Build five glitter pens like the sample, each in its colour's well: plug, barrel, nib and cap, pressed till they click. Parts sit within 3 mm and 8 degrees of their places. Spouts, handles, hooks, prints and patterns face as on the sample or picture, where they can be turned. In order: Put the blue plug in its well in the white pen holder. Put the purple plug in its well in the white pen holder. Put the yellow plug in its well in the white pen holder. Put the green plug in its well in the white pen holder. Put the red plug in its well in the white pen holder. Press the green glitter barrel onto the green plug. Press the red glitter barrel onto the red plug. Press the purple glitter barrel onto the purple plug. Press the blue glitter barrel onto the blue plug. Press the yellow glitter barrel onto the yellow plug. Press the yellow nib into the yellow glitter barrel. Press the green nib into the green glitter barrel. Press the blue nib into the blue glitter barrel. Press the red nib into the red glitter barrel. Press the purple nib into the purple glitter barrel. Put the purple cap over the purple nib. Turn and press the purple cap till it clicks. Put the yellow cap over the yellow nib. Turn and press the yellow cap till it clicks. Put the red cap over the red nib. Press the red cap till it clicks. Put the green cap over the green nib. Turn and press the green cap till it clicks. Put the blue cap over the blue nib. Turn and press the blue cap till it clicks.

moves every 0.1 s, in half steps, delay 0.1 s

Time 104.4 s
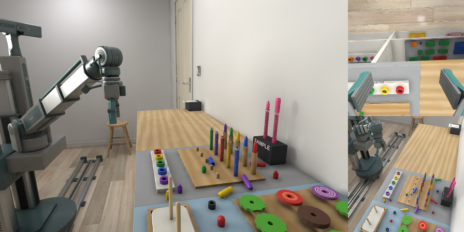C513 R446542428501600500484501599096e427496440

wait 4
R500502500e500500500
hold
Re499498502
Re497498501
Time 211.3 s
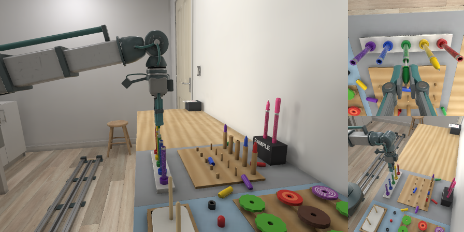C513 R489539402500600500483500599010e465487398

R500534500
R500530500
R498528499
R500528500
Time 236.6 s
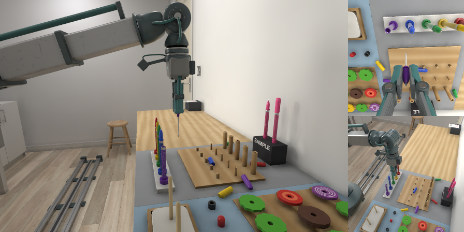C513 R500523383501600500483500599010e474472381

R460504457
hold
hold
R498500499
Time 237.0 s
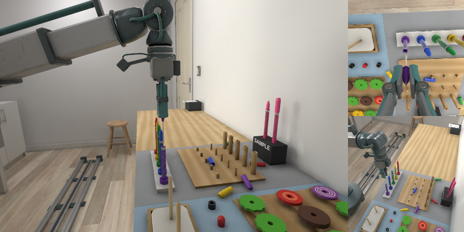C513 R493524376500600500483500599010e469473376

hold
hold
R500508500
R500516500
R500528500
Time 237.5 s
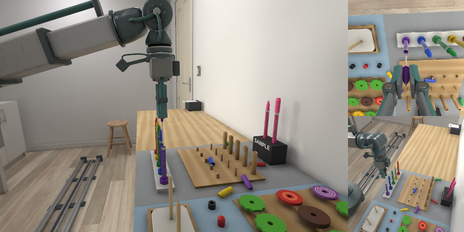C513 R493525376500600500483500599010e469474376

R500536500
R500548500
R500558500
R500564500
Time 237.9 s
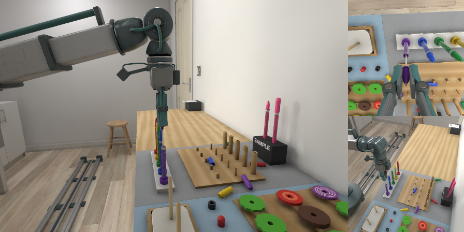C513 R493532376500600500483500599010e469480376

R500564500
R500554500
R500542500
R500534500
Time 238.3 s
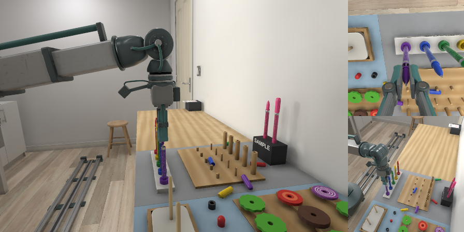C513 R493541376500600500483500599010e468488376

R500530500
R500528500
R500528500
R500528500
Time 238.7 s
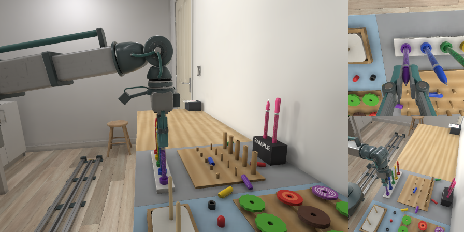C513 R493544376501600500483500599010e468491376

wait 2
R500512500
R500502500
R500498500
R500498500501500503514
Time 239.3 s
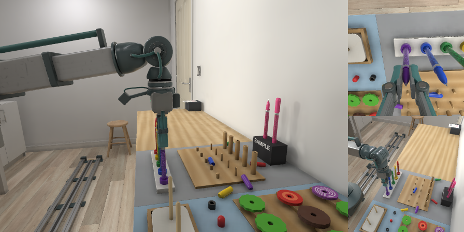C513 R493544376501600500483500599010e468491376

hold
hold
R500498500500500500500
hold
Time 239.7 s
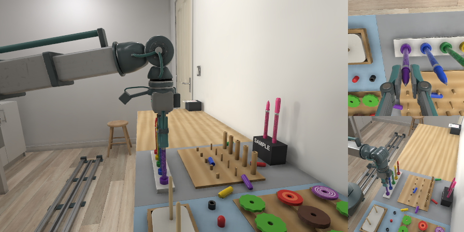C513 R493544376500600500483500599024e469490376

hold
R500498500
R504486500502504501500
R512478500506514501500
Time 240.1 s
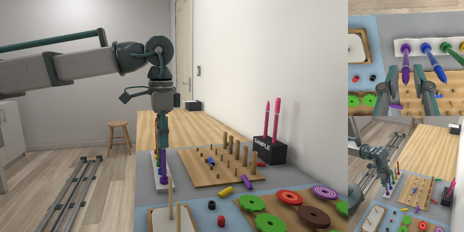C513 R493543376500600500483500599024e469490376

R542490498521546507500
R574516498540580515503
R596536496551608528500
R599544495557618538500
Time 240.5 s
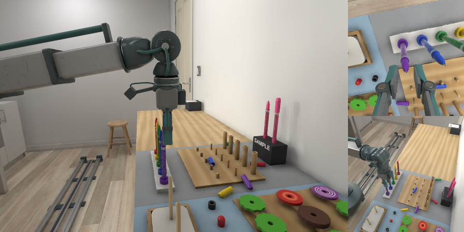C513 R501543376497599514512486598025e480491367

R591542496557620550500
R589542497558616560500
R591544496557610570500
R599548495556602577500
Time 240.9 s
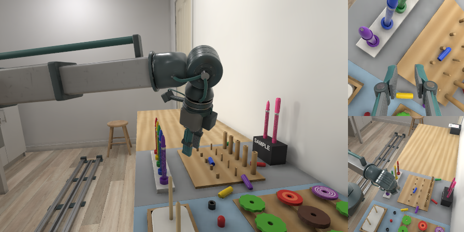C513 R516550376492586550575473560027e498504349

R610552492546580569500
R620558489533554552500
R628558488519530531500
R625556489
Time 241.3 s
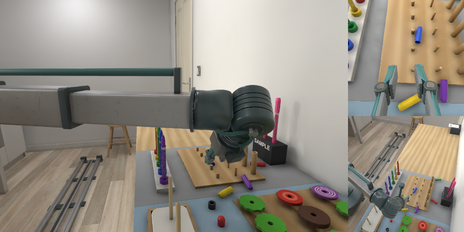C513 R535559374490567573599497517027e519521337

R602544490
R574530495
R540516497
hold
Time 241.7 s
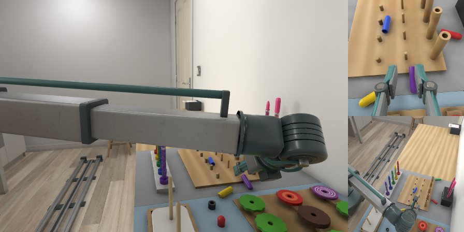C513 R551566373490565575599500513027e533527335

hold
hold
hold
R499512497504500500500
R499524497509500500500
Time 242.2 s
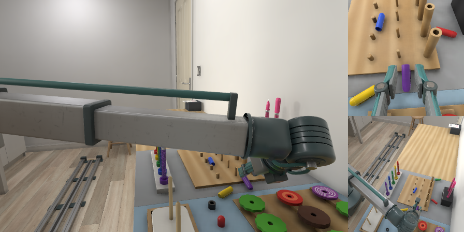C513 R552566373490565575599500513027e533528335

R499534497
R500536500506500501500
R500528500
R500522500
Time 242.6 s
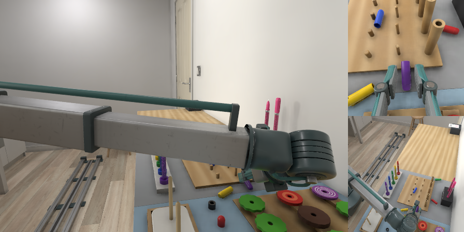C513 R552571372490562578599500513027e533534333

hold
R500506500500500500473
hold
hold
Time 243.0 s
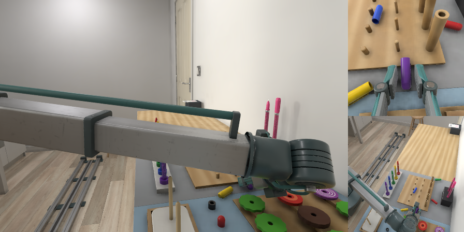C513 R552574372490561578599500513026e534536333

hold
hold
hold
R500498500498500499500
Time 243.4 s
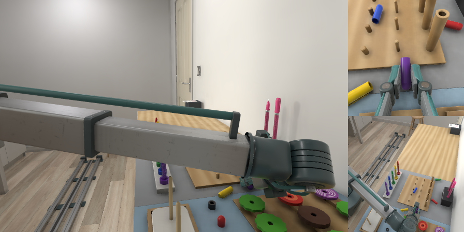C513 R552574372490561578599500513015e534536333

R500486500493502496500
R497468501487502491500
R491436500474502481500
R481410501460502469500
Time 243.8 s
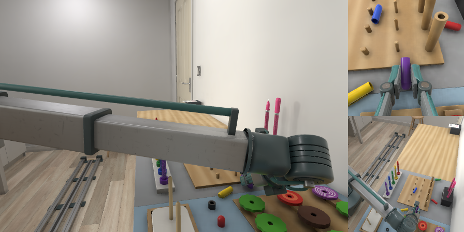C513 R552571372492565576599498512015e531529335

R465392501446500457500
R451390502436496446500
R436398504432490442500
R427410503430486441500
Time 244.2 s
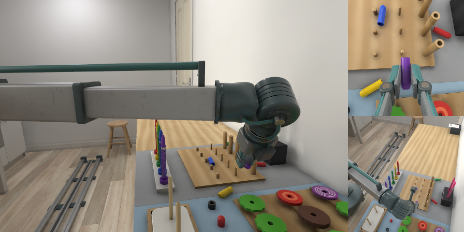C513 R546554373511584553596478517015e512504349

R420424504430482445500
R416434504429478447500
R410442505428472449500
R407448508426470452500
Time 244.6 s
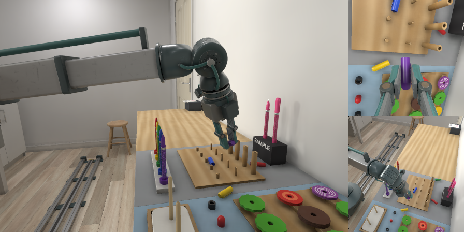C513 R533541373536591519583460540015e484491366

R402456508426466457500
R399460508424464460500
R394466510425462463500
R388470509424464467500
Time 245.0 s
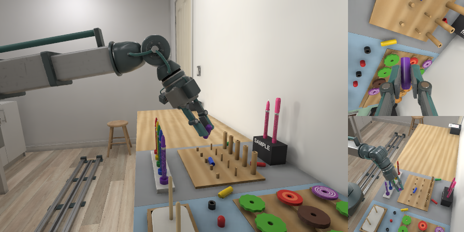C513 R517533374557581490561465571015e456491381

R384478511429464472500
R387484510433468477500
R406490509448474483500
R430496507465482490500
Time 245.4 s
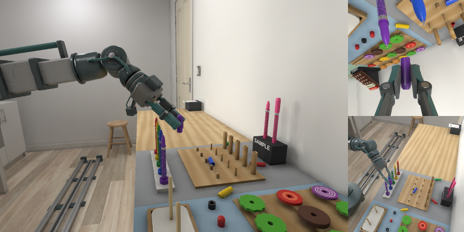C513 R498530376573563474541490591015e429498389

R460500506481490497500
hold
hold
hold
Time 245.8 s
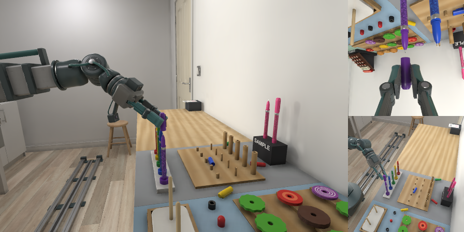C513 R491529377577558471535500594015e423500390

R500508500502500505500
R500516500504500509500
R500526500504500509500
R500532500
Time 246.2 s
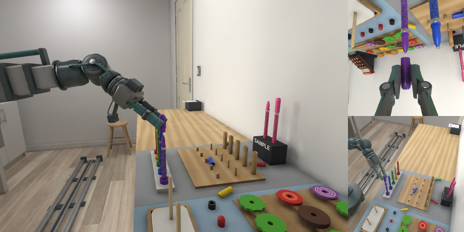C513 R491531377574561472535500594015e424500390

R500534500
R500534500
R500532500
R500528500
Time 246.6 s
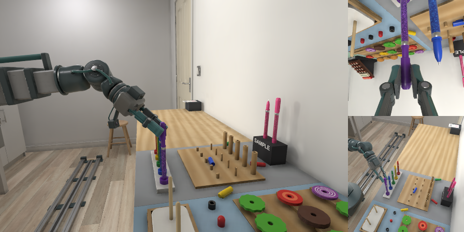C513 R491537377574561473535500594015e424504390

R500518500
R500512500500500500515
hold
R500504500
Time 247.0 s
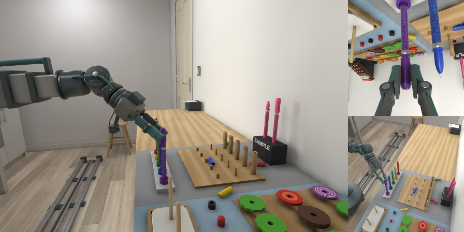C513 R491540377574561473535500594015e424506390

hold
hold
hold
R500500500501500503500
R500500500502500505500
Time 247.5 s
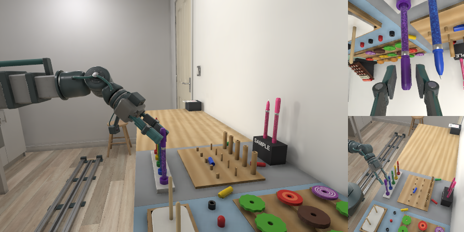C513 R491540377574561473535500594030e424506390

R501498498504500514500
R503498499511500526500
R505498498517500544500
R508498498522498560500
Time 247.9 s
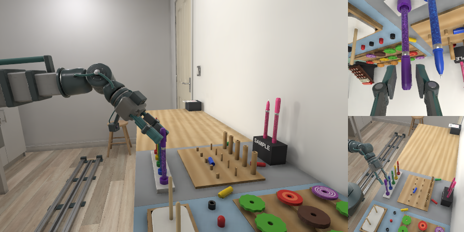C513 R491540377568569475535500594030e429501388

R508498498519488572500
R508496498508458580500
R505498498497424580500
R505498498496404573500
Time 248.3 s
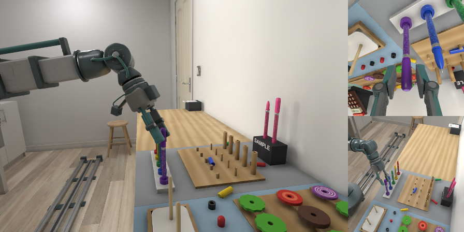C513 R492540376537592487523504597030e450490382

R505500498501406564500
R504500497507432550500
R503500499508458534500
R500502500505482519500
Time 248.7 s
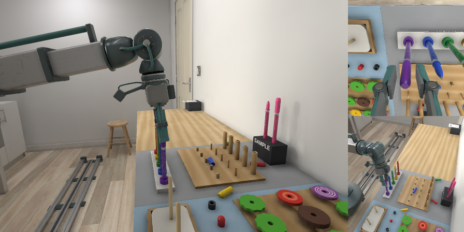C513 R493539376506600498473503596030e466487377

R500500500502494508470
hold
hold
R500500500500500500500
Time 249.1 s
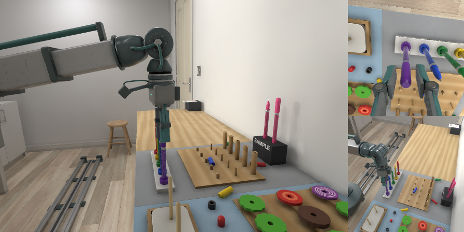C513 R493540376500600500468500595025e468487376

hold
hold
R500500500500504500500
R500500500500522500500
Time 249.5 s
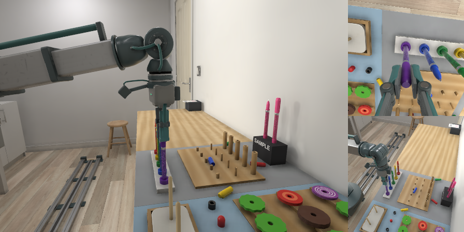C513 R493540376500600500468500595014e468487376

R500500500500548500500
R500500500500584500500
R500500500500612500500
R500500500500630500500
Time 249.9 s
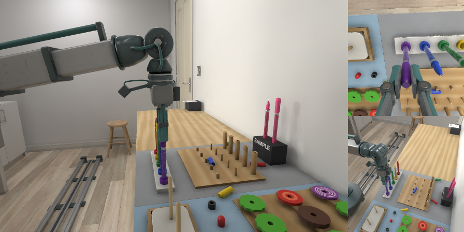C513 R493540376500600500498500600014e468487376

R500500500500638500500
R500500500500642500500
R500500500500642500500
R500500500500642500500
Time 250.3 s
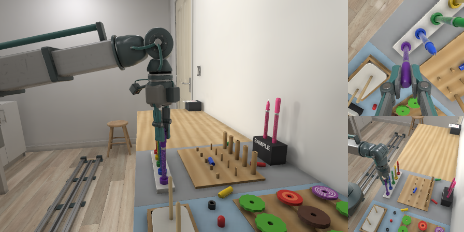C513 R493540376500600500569500572014e468487376

R500500500500638500500
R500500500500618500500
R500500500500594500500
R500500500500558500500
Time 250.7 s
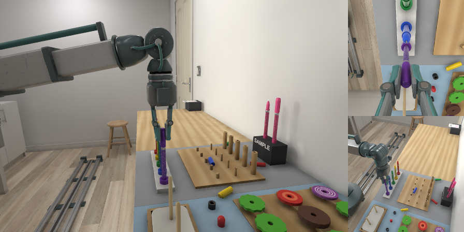C513 R493539376500600500600500506014e469487376

hold
hold
hold
hold
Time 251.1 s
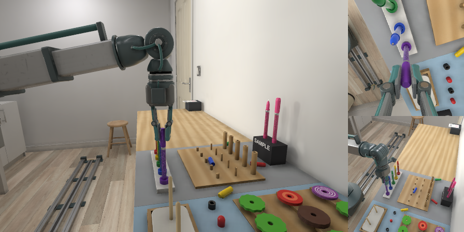C513 R493539376500600500599500487014e469487376

R500500500500488500500
R500502500500478500500
R500508500500478500500
R500514500
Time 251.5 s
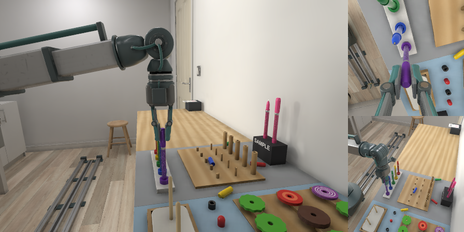C513 R493540376500600500600500496014e469487376

R500522500
R500526500
R502528501
R502526501
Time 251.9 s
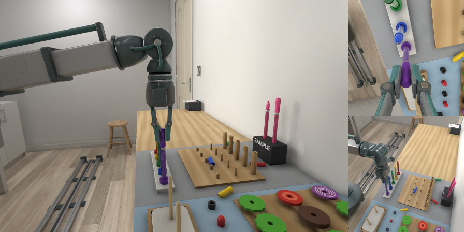C513 R493540376501600500600499498014e469487376

R500516500
R500502500
R500494500
R500490500
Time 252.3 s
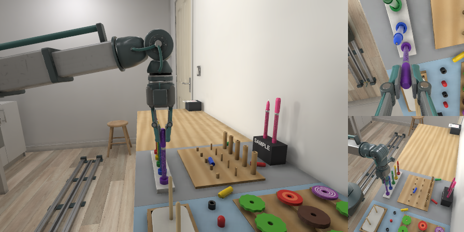C513 R493540376500600500600500498014e469487376

R500488500
hold
hold
hold
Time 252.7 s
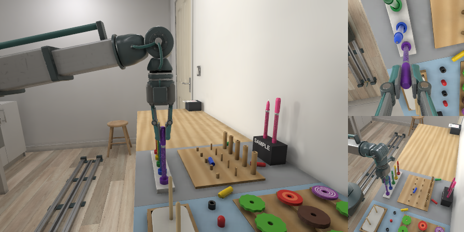C513 R493539376500600500600500498014e469486376

R500506500
R500510500
R500512500
R500508500500500500513
hold
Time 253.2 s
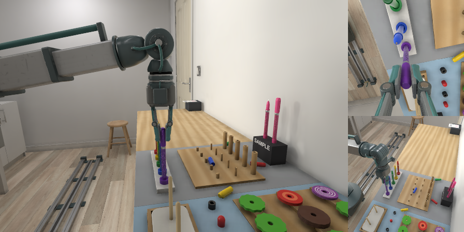C513 R493540376500600500600500498014e469487376

hold
hold
R500498500
R500488500
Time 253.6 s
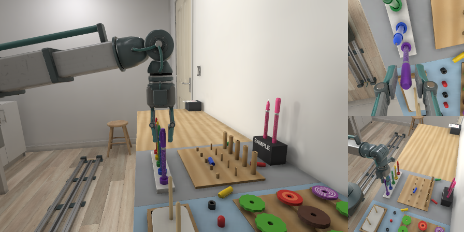C513 R493540376500600500600500498027e469488376

R500472500
R500442500
R505416498
R536412493500512500500
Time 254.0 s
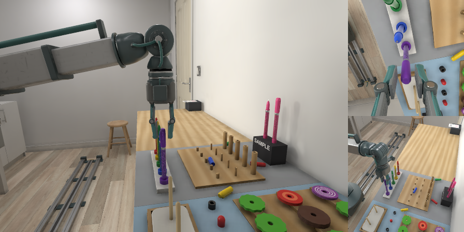C513 R493535376500600500600500498027e469481376

R572426485499524502500
R608466478498538503500
R626504474497546505500
R629544473495554504500
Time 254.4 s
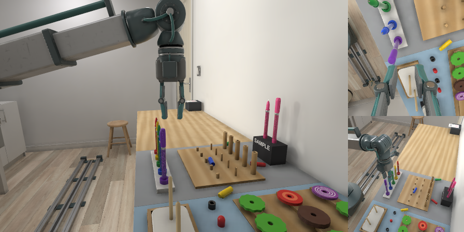C513 R505524374499600499599501484027e485473374

R624570475495558502500
R608592478495560502500
R593606481495560502500
R575620484495558502500
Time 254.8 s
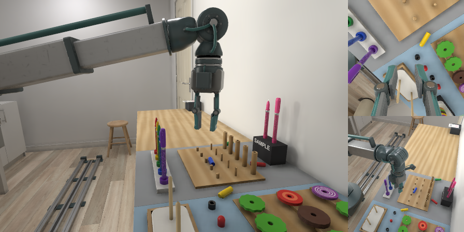C513 R525535370496600497588502453027e505484372

R561630488495556502500
R544628490495550502500
R531618494495540502500
R518590496496528500500
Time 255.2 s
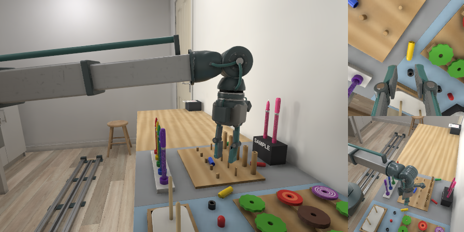C513 R535556368493600496569502428027e515503371

R510562499496518500500
R505534498
hold
hold
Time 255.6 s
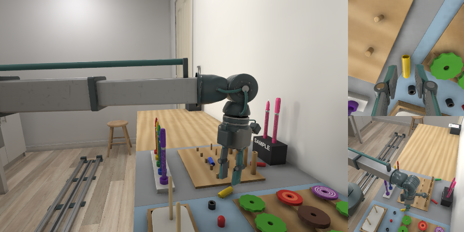C513 R537567367493600494561500421027e516511371

hold
hold
R500512500503500499500
R498524499
R498534499
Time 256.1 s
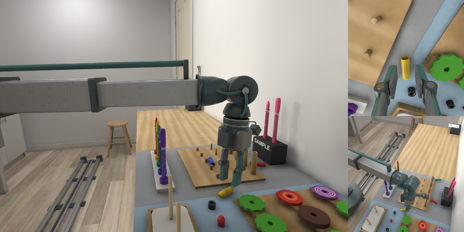C513 R537568367493600495561500421027e516512371

R498536499
R500530500
R500522500
hold
